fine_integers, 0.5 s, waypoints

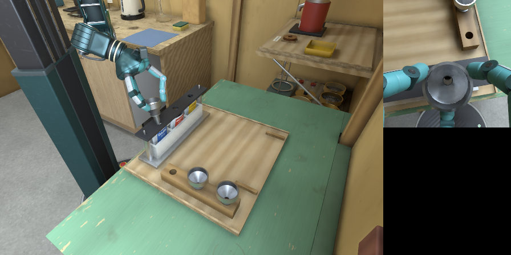R 277 -210 194, 44 -40 -81, -88 -37 -30, 50, tips 0 -33 152, 29 17 152, -29 17 152. Base. Camera 415 -757 560, -4 76 -64, 100 2 -3
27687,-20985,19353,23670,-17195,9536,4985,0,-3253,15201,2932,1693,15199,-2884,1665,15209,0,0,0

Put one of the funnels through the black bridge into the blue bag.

28347,-21685,18495,24225,-17608,7768,3457,0,-2343,14904,1726,989,14796,-1674,959,14800,-3,0,0
